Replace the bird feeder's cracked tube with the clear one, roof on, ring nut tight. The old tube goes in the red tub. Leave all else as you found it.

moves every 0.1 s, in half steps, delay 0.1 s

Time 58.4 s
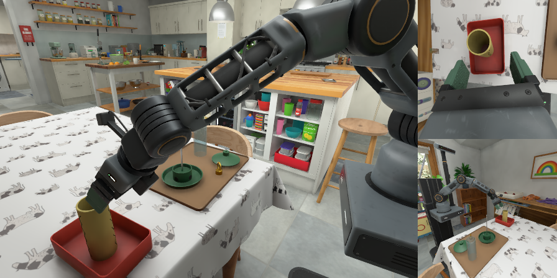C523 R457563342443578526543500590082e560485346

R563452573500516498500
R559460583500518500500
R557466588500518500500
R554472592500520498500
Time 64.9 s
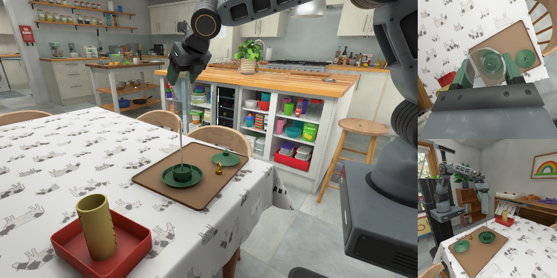C523 R477525417459578548576500565057e578468371

hold
hold
hold
hold
R502518500
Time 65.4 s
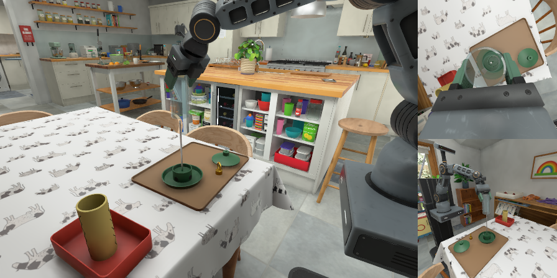C523 R477526416459578547576500565057e578468371

R502538500
R500560500
R500574500
R500586500
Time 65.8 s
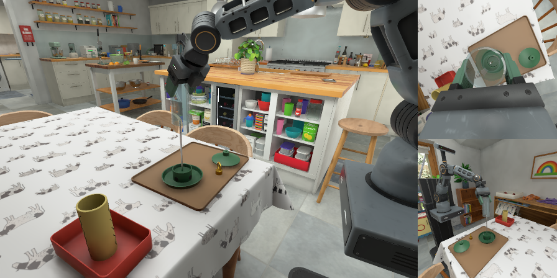C523 R477536416459578547576500565057e576470371

R500592500
R500594500
R500594500
R500584500
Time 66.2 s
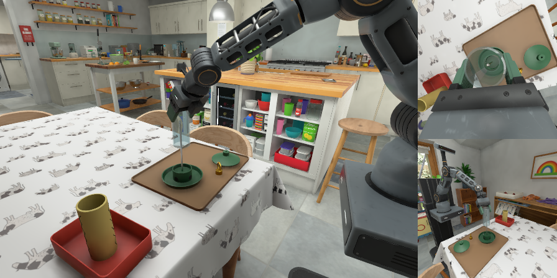C523 R477556416459578548576500565057e569476373

R500570500
R500552498
R500536498
R500518500
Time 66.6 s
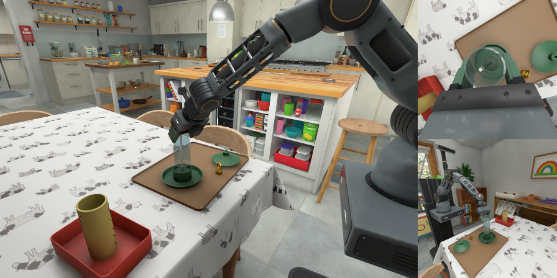C523 R477570416459578547576500565057e564481374

hold
hold
hold
R500502500
R500506502
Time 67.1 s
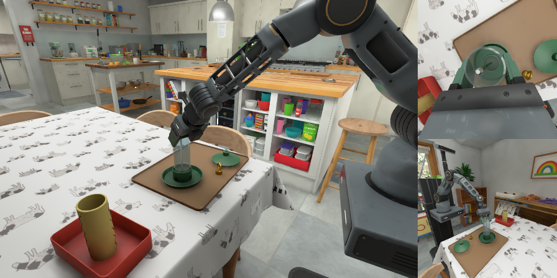C523 R477572416459578548576500565057e564481375

R498508502
R500508500
R500510500
R500510500
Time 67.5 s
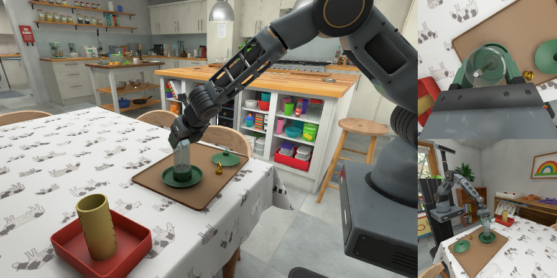C523 R477574416459578548576500565057e563482375

R500508500
R500508500
R500508500
R500510500
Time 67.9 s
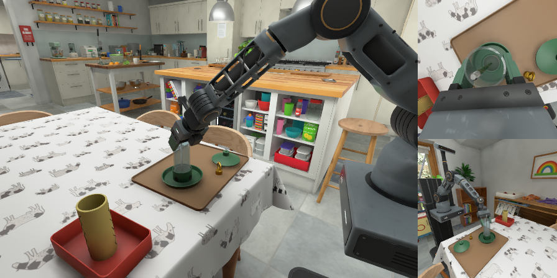C523 R477576416459578547576500565057e562483375

hold
R500504500
hold
hold
R500500500
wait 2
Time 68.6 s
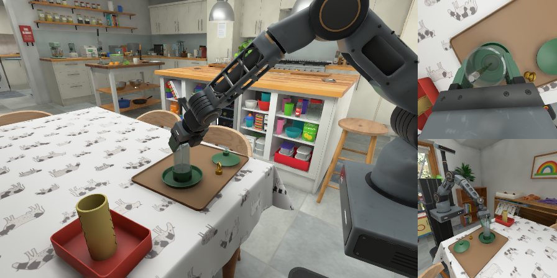C523 R477576416459578548576500565057e562483375

hold
R500500500500500500514
hold
hold
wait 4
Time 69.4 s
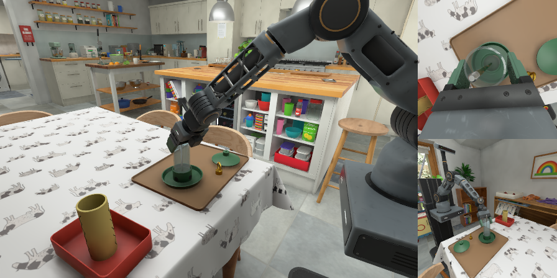C523 R477576416459578548576500565071e562483375

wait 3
R507488493500500500511
R517474482
R524458473
R531448468
